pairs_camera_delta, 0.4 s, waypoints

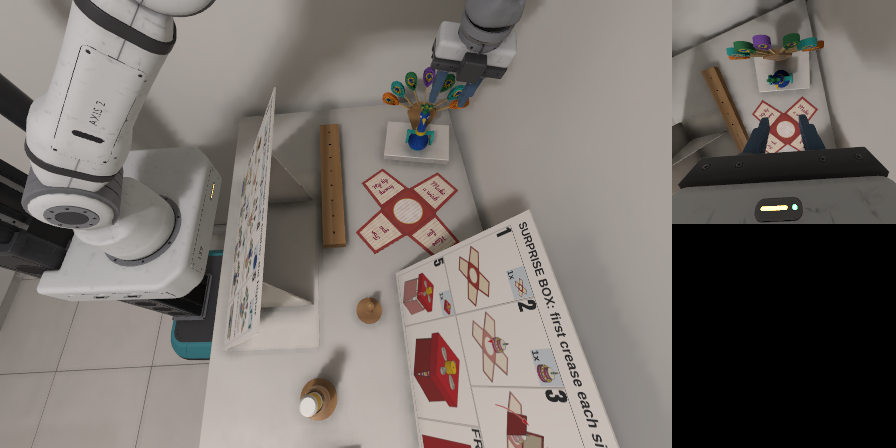R 205 -232 549, -2 33 95, 99 17 -3, 42. Camera 636, -7 -43 -90

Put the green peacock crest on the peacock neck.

position x=+1 y=+6 z=-14 rotation rx=-0.2 ry=-0.1 rz=+0.0
